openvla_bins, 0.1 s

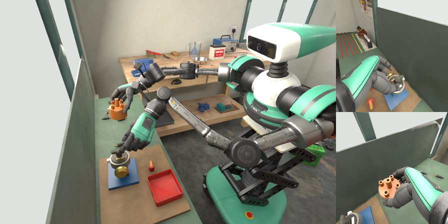R -213 -17 734, -36 93 -11, -85 -28 44, 65, tips 16 6 125, 21 85 125, 4 86 125, -12 81 122, -27 81 110. L -156 112 594, -67 63 38, -2 -53 85, 29, tips 15 -16 125, 15 -77 125, 6 -44 74, -10 -40 66, -21 -39 60. Base. Camera 587, 0 -84 -54

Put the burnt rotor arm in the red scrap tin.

128 128 128 128 128 128 134 128 128 128 128 128 128 128 128 128 128 128 128 128 128 128 128 128 128 128 128 128 76 128 128 128 128 128 128 128 128 128 128 128 128 128 128 128 128 128 128
